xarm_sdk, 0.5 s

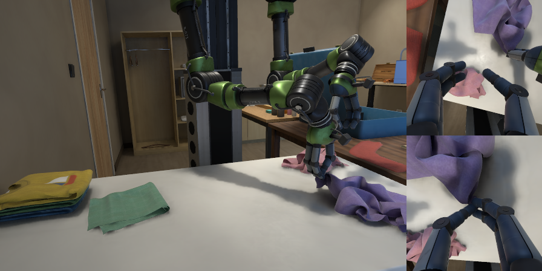R 493 -23 862, 0 0 -100, -5 -100 0, 0, tips 0 -5 144, 12 4 146, -12 2 146. L 461 120 976, 16 -5 -99, -1 -100 5, 30, tips 0 24 145, 12 -23 147, -12 -23 147. Base. Camera 941 -621 1149, -86 45 -24, 47 88 -4
right.set_servo_cartesian([493.3, -22.9, 861.6, 179.8, 0.1, -3.0])
right.set_gripper_position(0)
right.move_thumb(0.0, -4.6, 144.2)
right.move_index(11.5, 3.9, 145.9)
right.move_middle(-11.5, 1.9, 145.6)
left.set_servo_cartesian([460.5, 120.4, 976.3, 177.2, -9.4, 0.0])
left.set_gripper_position(201)
left.move_thumb(0.0, 23.9, 145.4)
left.move_index(11.5, -23.1, 146.6)
left.move_middle(-11.5, -23.1, 146.5)
base.move(0.0, 0.0, 0.0)

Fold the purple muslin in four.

right.set_servo_cartesian([450.8, -38.9, 874.7, 179.8, 0.1, -6.1])
right.move_thumb(0.0, 17.2, 130.9)
right.move_index(11.5, -13.3, 136.8)
right.move_middle(-11.5, -15.1, 136.6)
left.set_servo_cartesian([471.7, 112.2, 979.6, 177.6, -10.8, -2.1])
left.set_gripper_position(202)
left.move_thumb(0.0, 23.9, 145.3)
left.move_index(11.5, -22.7, 146.5)
left.move_middle(-11.5, -22.7, 146.5)
base.move(0.0, 0.2, 0.0)
